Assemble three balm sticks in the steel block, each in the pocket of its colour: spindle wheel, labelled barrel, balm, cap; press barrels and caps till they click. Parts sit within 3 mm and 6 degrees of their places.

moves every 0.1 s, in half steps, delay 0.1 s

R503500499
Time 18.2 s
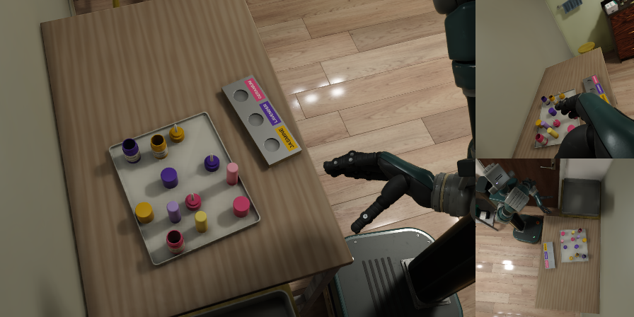C562 R547683330414542469474517595096t515488623i521606624m504606625r487607622l472604602e574607373

R503496499
R503488499e500488500
R503476499e499476497
R503466499e499464497
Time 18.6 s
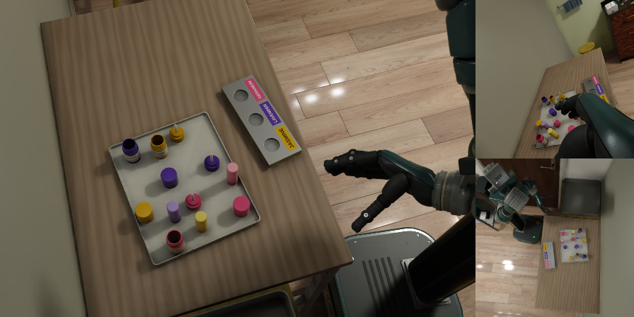C562 R547681330414542469474517595096t515488623i521606624m504606625r487607622l472604602e574606374

R503456499e499458502
R503446497e501454507
R503448497e501456507
R503456499e501460503
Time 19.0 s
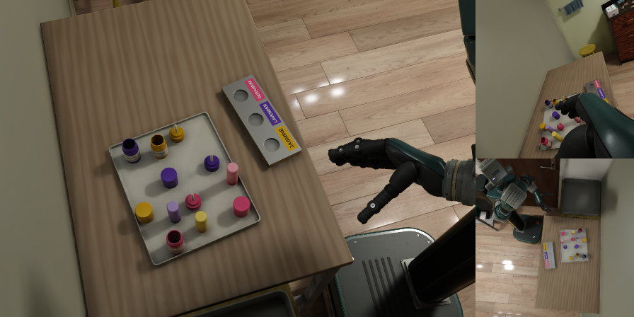C562 R547671330415542469474517595096t515488623i521606624m504606625r487607622l472604602e574597375

R503460499e500460500
R503458499e500460500
R503460497e499460497
R503460497e499460497
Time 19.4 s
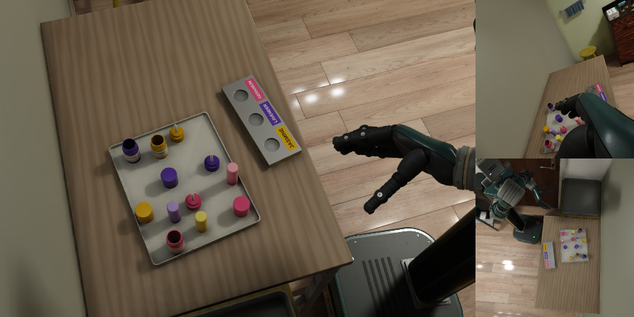C562 R547661330414542469474517595096t515488623i521606624m504606625r487607622l472604602e575588375

R503460499e498460499
R503458499e500460500
R503460499e501460498
R503458497e500460500
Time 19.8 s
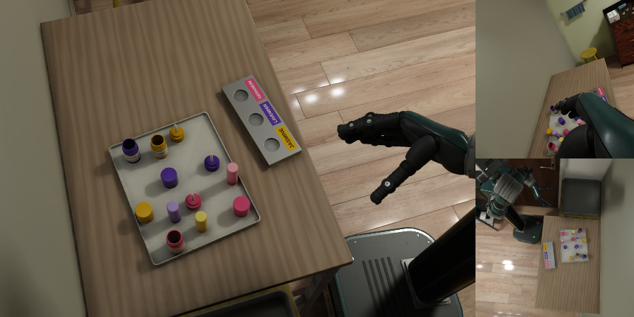C562 R547652330414542469474517595096t515488623i521606624m504606625r487607622l472604602e575579375

R503460497e499462497
R503460499e498460499
R503460499e499460497
R503462499e499460497
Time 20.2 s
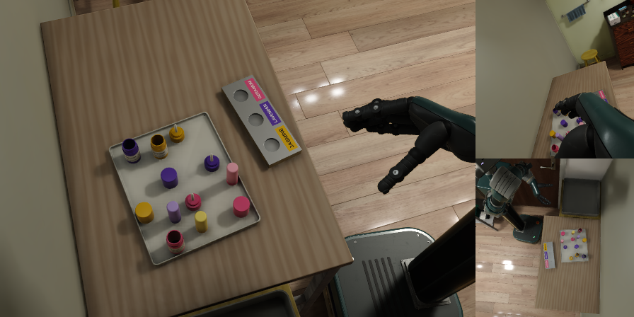C562 R547643330414542469474517595096t515488623i521606624m504606625r487607622l472604602e575570375

R503470499e498462490
R503480497e498474490
Re498490495
R503498499
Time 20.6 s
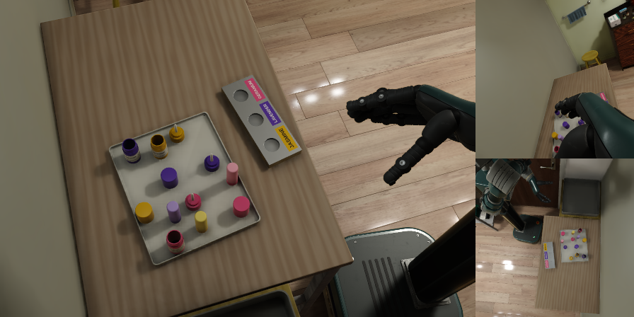C562 R547638330414542469474517595096t515488623i521606624m504606625r487607622l472604602e574562373

hold
hold
hold
hold
R503498497
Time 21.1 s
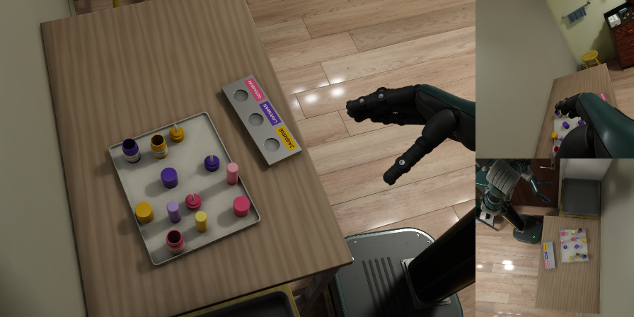C562 R547638330414542469474517595096t515488623i521606624m504606625r487607622l472604602e574562373

R506500492496498500500
R506504485492498499500e488508497
R508506480490498498500e480512496
R509508473486496498500e478516495
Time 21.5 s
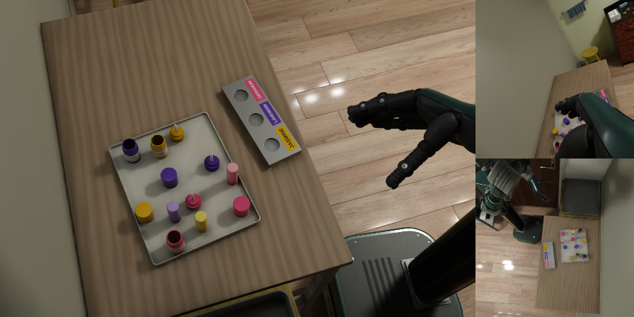C562 R548639328415541467473521594096t515488623i521606624m504606625r487607622l472604602e573563373

R512508466480494496500e474518496
R516510461476496495500e467522495
R519510458471496492500e466528494
R522510453467496491500e462534493
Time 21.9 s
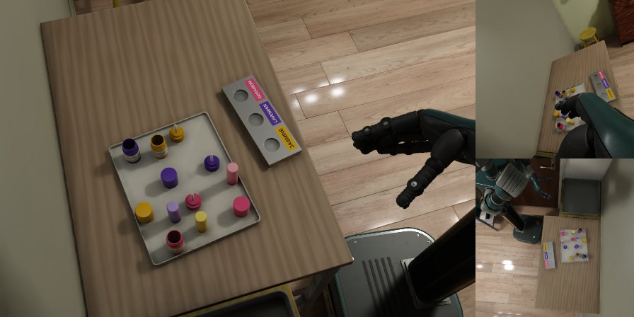C562 R550641320418538458471537589096t515488623i521606624m504606625r487607622l472604602e568567372

R523508449463496489500e458540491
R527508446458498487500e456546491
R529506445455500484500e454550492
R530502443452502480500e454556492
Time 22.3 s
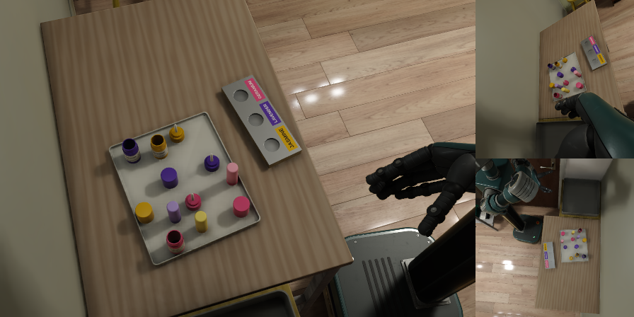C562 R555642309421531446475564573096t515488623i521606624m504606625r487607622l472604602e559575370

R531498441447506476500e452564491
R530492443442510472500e454570492
R527488446439514468500e456576492
R523482449439520464500e458582491
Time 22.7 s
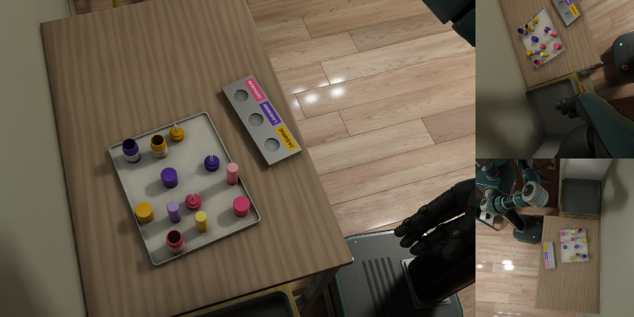C562 R561641296423522440494591541096t515488623i521606624m504606625r487607622l472604602e549589367

R518478451439524460500e460590492
R509474456437528454500e465594496
R501472461436532450500e468602498
R490472468437538444500e474606500
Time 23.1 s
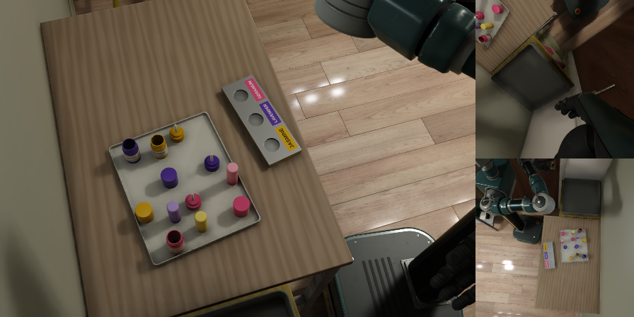C562 R563636286418521447530595492096t515488623i521606624m504606625r487607622l472604602e540608365

R478474474438544440500e481612499
R465476481442548437500e489612500
R453484487443552433500e496618505
R441492495445556430500e507616503
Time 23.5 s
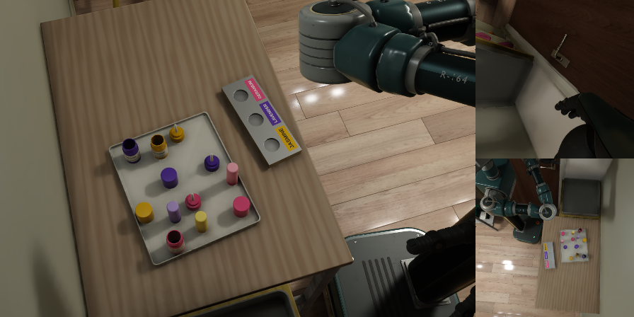C562 R556631282417540462555558440096t515488623i521606624m504606625r487607622l472604602e536631365

R431502504448560427500e515618506
R421514513451562424500e523618507
R414530521454564423500e533616509
R408548529457568422500e541610510
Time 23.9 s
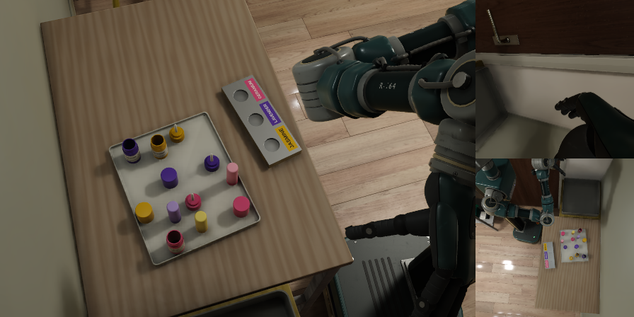C562 R540634285436573475534498406096t515488623i521606624m504606625r487607622l472604602e539657365

R404566538461572421500e549608514
R395582550462580419500e556602517
R385596563463592422500e558590522
R383602575466598430500
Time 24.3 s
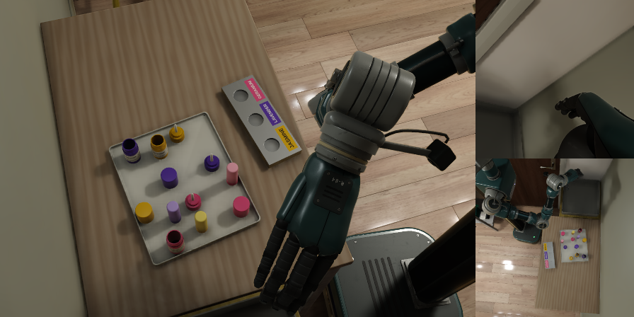C562 R518651295476594475465467412096t515488623i521606624m504606625r487607622l472604602e550680368

R388598583471600440500
R395594591474598453500e538546529
R405592599477596462500e534540533
R416590608480594470500e533534531
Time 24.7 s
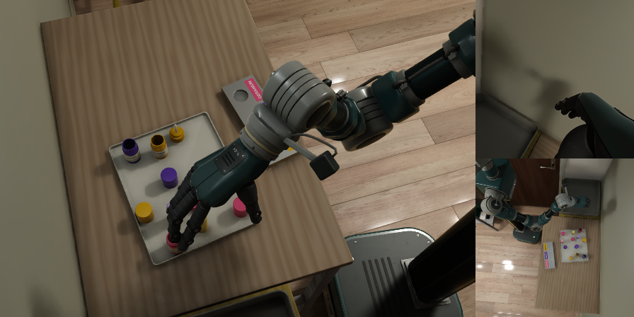C562 R492676317494592461403485479096t515488623i521606624m504606625r487607622l472604602e563697375

R429588614482590475500e532530528
R441584616483586482500e532528526
R453580619488582488500e531526526
R464576619490576494500e531524526
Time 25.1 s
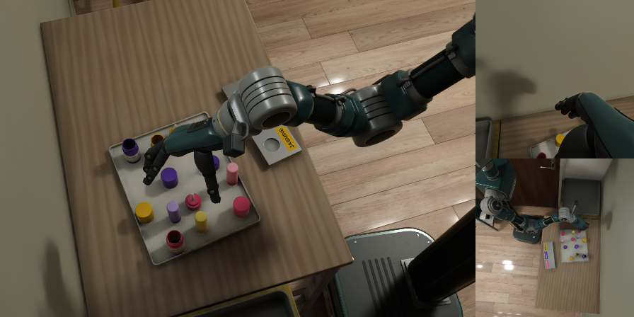C562 R479693340484589456407501537096t515488623i521606624m504606625r487607622l472604602e568702380

R473570617493570497500e529520523
R484564612496566500500e528518522
R492556607498560504500e526516521
R499548601500554506500e525514519
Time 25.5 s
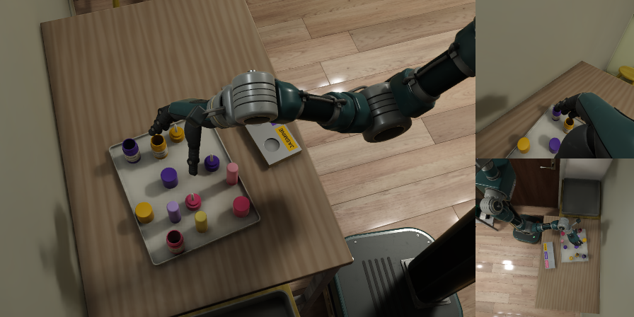C562 R474710366465587465438507578096t515488623i521606624m504606625r487607622l472604602e576707385

R505542593501550507500e523512518
R511536584501544507500e519510517
R512530576501536507500e518508514
R512526566503532508500e515508511
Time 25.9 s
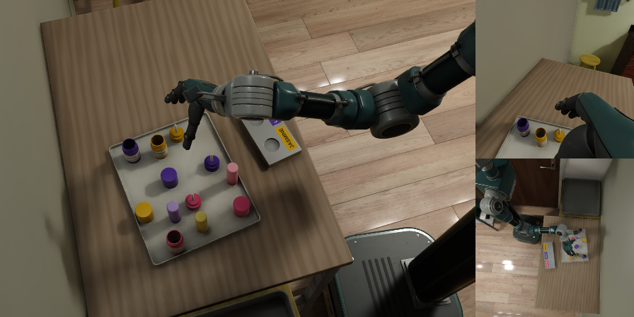C562 R475719387451585480469504595096t515488623i521606624m504606625r487607622l472604602e581710389

R512520555504526506500e513506510
R512516544504520506500e510504508
R510510534504516506500e508502508
R508506523503512503500
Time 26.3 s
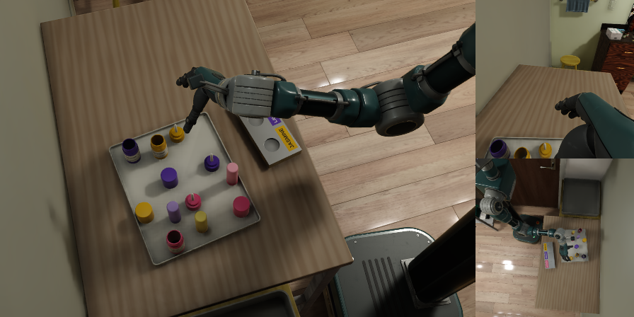C562 R477723400444583492487501599096t515488623i521606624m504606625r487607622l472604602e585712391

R505504513501508503500
R505502504
hold
hold
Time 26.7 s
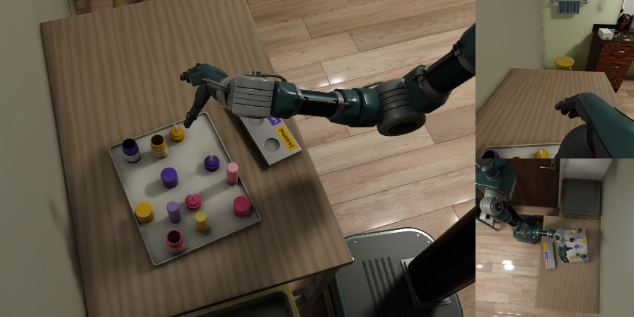C562 R477724403443582495492500600096t515488623i521606624m504606625r487607622l472604602e586712392

hold
hold
R503498497
R504496495
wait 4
Ri498500500m500487500r500495501
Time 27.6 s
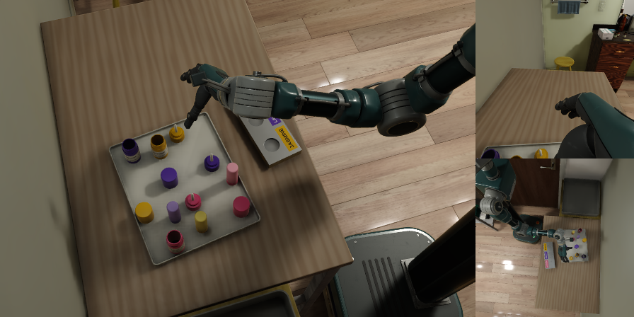C562 R477724402443582495491500600096t515488623i521606624m504606625r487607622l472604602e586712391

Ri496500500m500461491r500472499l501485506
Ri495500500m501444468r501440477l505454502
Rm502455454r502443452l507438477
Ri498500500m502479461r505469448l506455454
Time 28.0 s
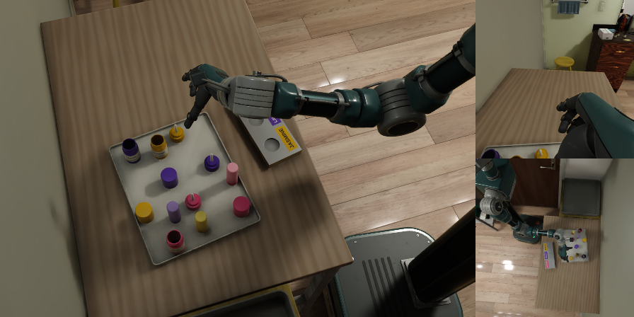C562 R477724402443582495491500600077t515488623i517605624m505554604r485556609l473569608e586712391

Rr502494470l504484459
Rr500500490
Rr500500498l501500496
R503502499t500504501i500496501r500500498l501500498
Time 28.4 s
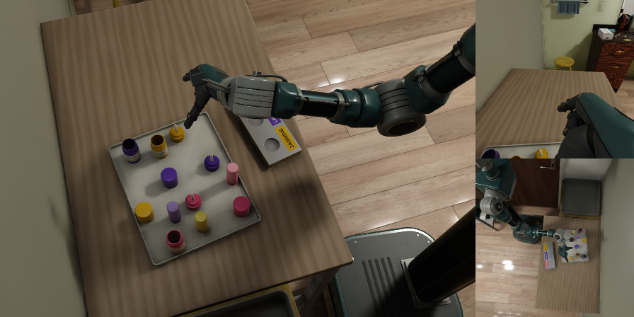C562 R477724402443582495491500600072t515488623i515606624m506544575r490540567l478539562e586712391

R503512499t500510502i500490502r500500499e501500513
R503530499t500512501i500489501e502500527
R503552499t500513500i500487500l500500499e505498541
R504560500t500510500i500489500e505496541
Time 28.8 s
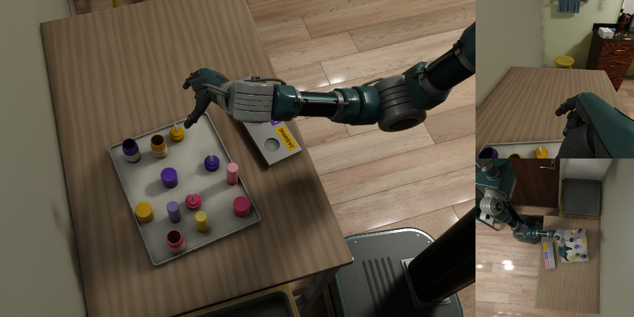C562 R477729402443582495491500600054t515499625i515594626m506543575r490540566l479539560e587712394

R504546500t500511500i500488500e503498523
R503526497t500504500i500498500
Rt500512499i500489499m500500498r500500498l500500499
Rt500501500i500497500m499500500r499500500l500501500
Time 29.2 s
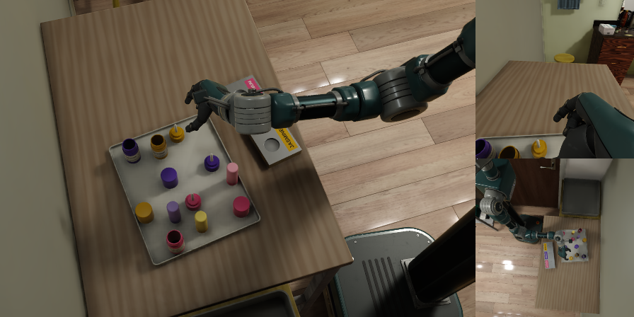C562 R478738402443582495492500600038t515510625i515583625m506543574r490540566l479539560e588712400

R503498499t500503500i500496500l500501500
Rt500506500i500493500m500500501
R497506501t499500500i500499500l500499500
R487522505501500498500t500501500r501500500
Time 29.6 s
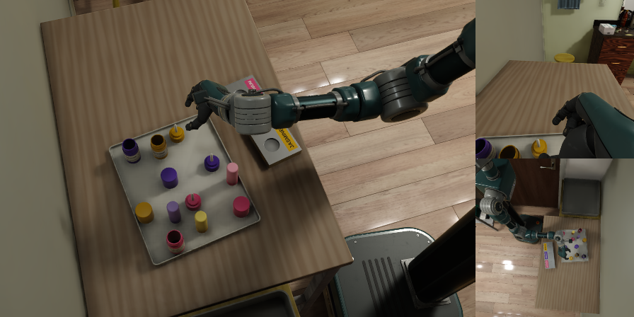C562 R478738402443582495491500600027t515517624i515574625m506543574r489540566l478540560e588712400

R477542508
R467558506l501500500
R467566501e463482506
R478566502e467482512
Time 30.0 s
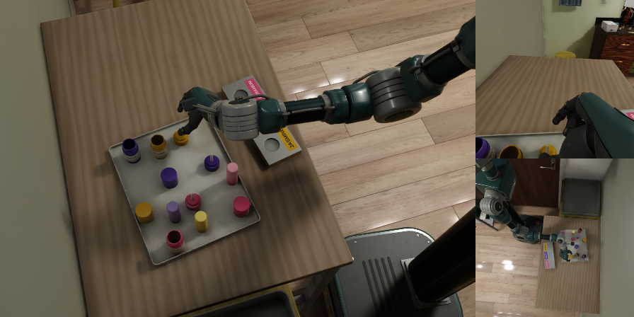C562 R471749404443582495491500600029t515516624i515577625m506543574r490540566l479539560e584711398

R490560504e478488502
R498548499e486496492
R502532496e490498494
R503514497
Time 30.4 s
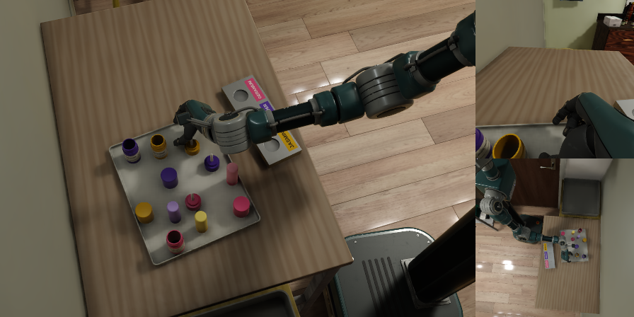C562 R469762404443582495491500600029t515516624i515577625m506543574r490540566l479539560e579708399

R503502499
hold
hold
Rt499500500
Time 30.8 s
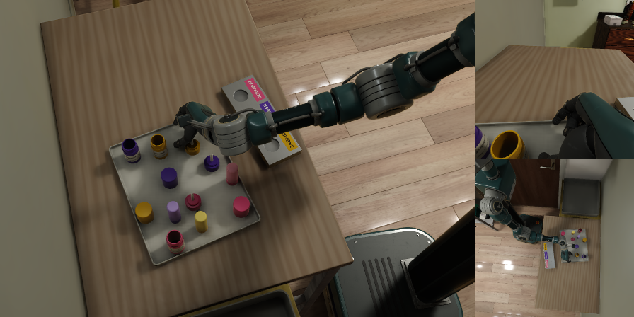C562 R469762404443582495491500600029t516516625i515577625m506543574r490540566l479539560e579708399

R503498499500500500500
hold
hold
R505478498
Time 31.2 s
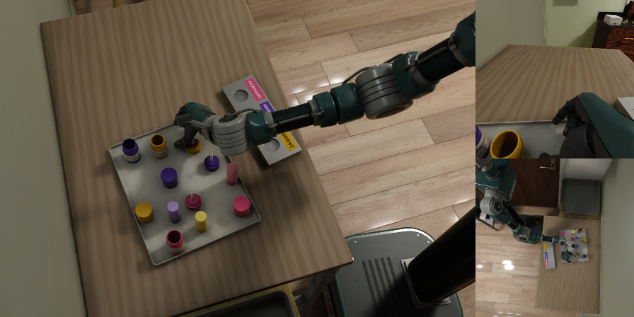C562 R469762404444582495491500600029t515516624i515577625m506543574r490540566l479539560e579708399

R510458498
R522438500
R536430502
R538440503
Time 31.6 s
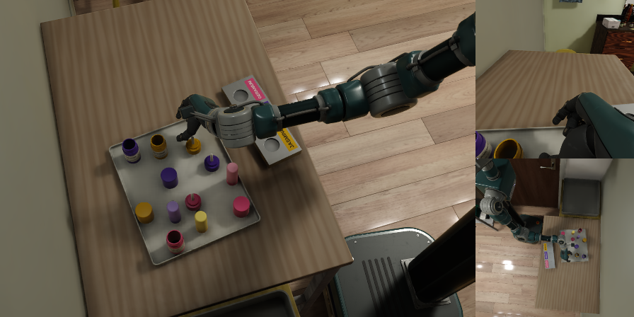C562 R472752404443582495492500600029t515516624i515577625m506543574r490540566l479539560e582709400

R532462500
R520482499
hold
R501498498
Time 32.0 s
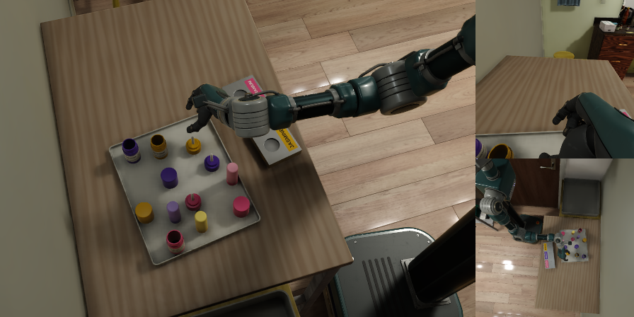C562 R478745405444582495492500600029t515516624i515577625m506543574r490540566l479539560e588711403

hold
hold
hold
R508494492500506500500
R515490485500514500500e495500487
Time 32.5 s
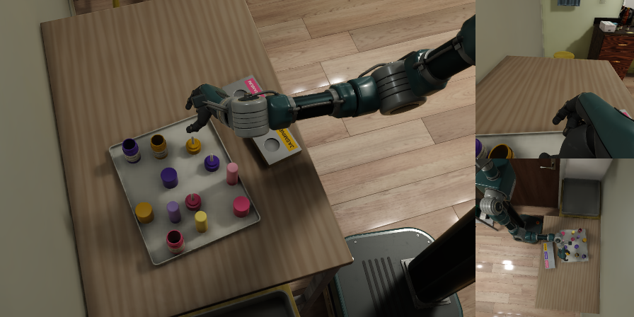C562 R477745405444582495492500600029t515516624i515577625m506543574r490540566l479539560e588711403

R525492471500522500500e491500481
R532500465502530501500e486498477
R533504462500532500500e482496475
R533504462500530500500e482496475
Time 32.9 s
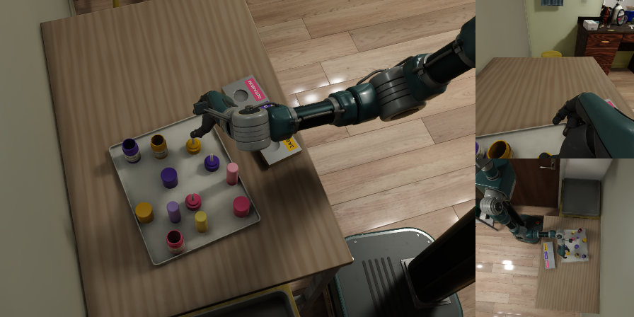C562 R482744400443582504507500600029t515516624i515577625m506543574r490540566l479539560e586712399

R527502470500524500500e487496475
R519502480500518500500e490498476
R509500489
hold
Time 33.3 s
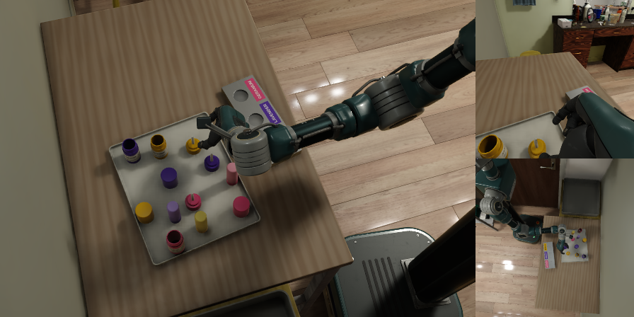C562 R487745394445582515526500597029t515516624i515577625m506543574r490540566l479539560e584711394

R503498499
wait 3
R503500499
R502500501
R502500501
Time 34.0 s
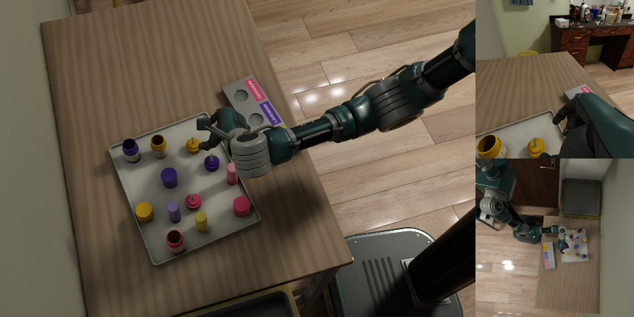C562 R487745394445582515526500596029t515516624i515577625m506543574r490540566l479539560e584711394

hold
hold
R488516502
R474534505
R465552507
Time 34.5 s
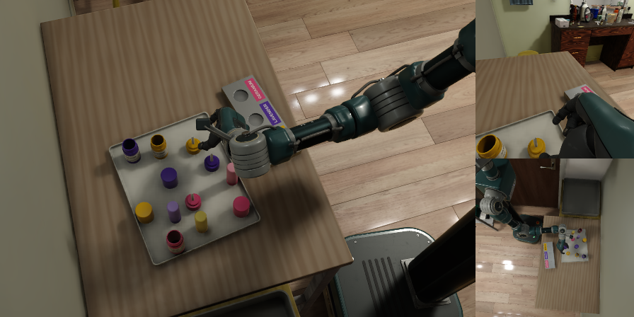C562 R485748395445582515527500596029t515516624i515577625m506543574r490540566l479539560e582710393

R466562508
R481556505
R495542502502500501500
R503522499
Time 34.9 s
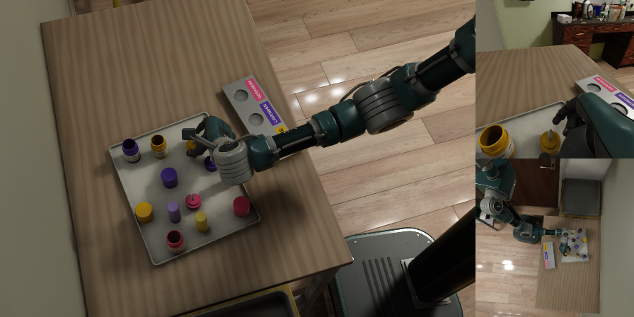C562 R479759396445582515527500596029t515516624i515577625m506543574r490540566l479539560e577708390

R503506497500500500500
hold
hold
Rt500503500i499498500
Rt500505500i499495500
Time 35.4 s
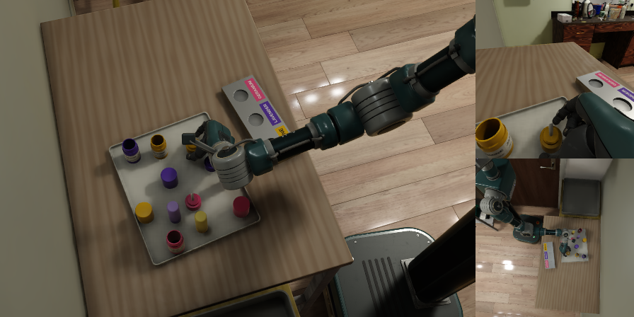C562 R479762396445582516527499596029t515516624i515577625m506543574r490540566l479539560e576708389

Rt500505500i500495500
Rt500505500i500495500
Rt500504500i500495500
Rt500504500i500495500
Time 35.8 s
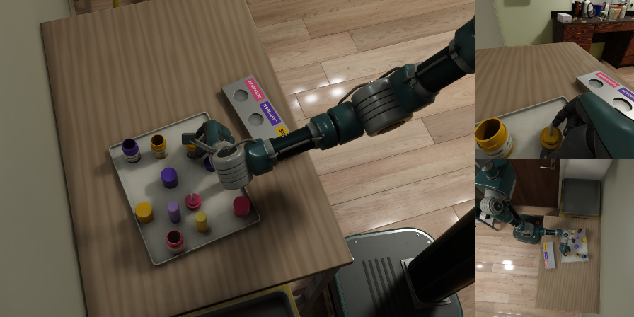C562 R479762396445582516527499596021t515522625i515572625m506543574r490540566l479539560e576708389

Rt500501500i500499500
Rt501505499i501495499m500500499r500500499l500500499
R503496499t501507498i501493498m500500497r500500497l500500497
R504478500
R513458499t500508499i500492499m500500497r500500497l501500497
R541448500500496500500t500508499m500500497r500500497e539518531
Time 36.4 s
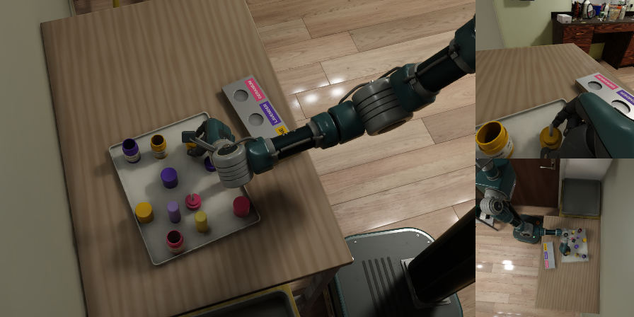C562 R480759396445582516527499596018t515523624i515569625m506543572r491540563l479539557e577708389

R571450501500492500500m500500497l501501498e565528546
R594468504500490500500i501492498m500500497r500500497l500501498e586530549
R604488504500488500500e596526546
R609502504500488500500m500500497r499501498l500501498e599518548
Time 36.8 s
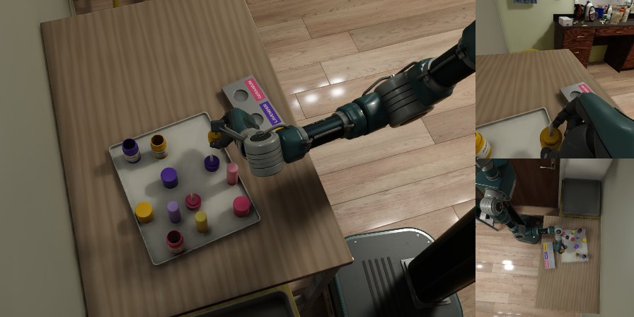C562 R496751397445582512521500598018t515523624i515569625m506544568r491540560l479540554e590713398

R607506503500490500500e598510547
R604508504500490500500e595502543
R596508503502490501500m500501499r500501499l500501499e589496541
R571514501502492501500e565494531
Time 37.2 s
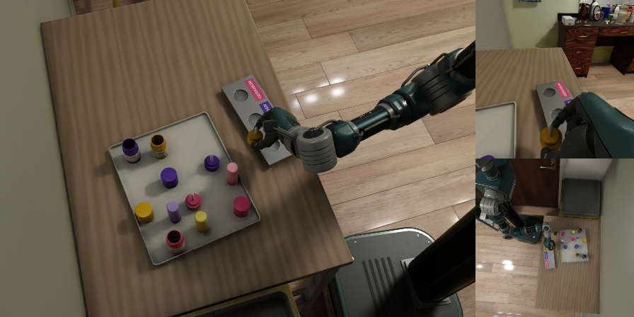C562 R519752398444582507513500599018t515523624i515569625m506544565r490541558l479541553e612716408

R543518500500496500500
R520512499
hold
hold
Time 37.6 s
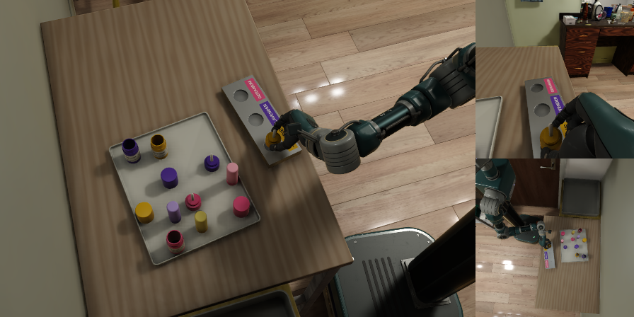C562 R527755398443582506510500600019t515523624i515569625m506544565r490541558l478542552e622715412

R501500498
hold
R502504501
R501510503
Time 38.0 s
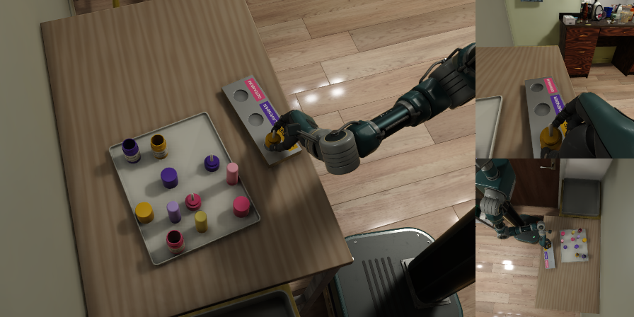C562 R526755398443582506510499600019t515523624i515569625m506544565r490541558l478542552e622715412

R501512503
R500510500
R501508498
R502506496
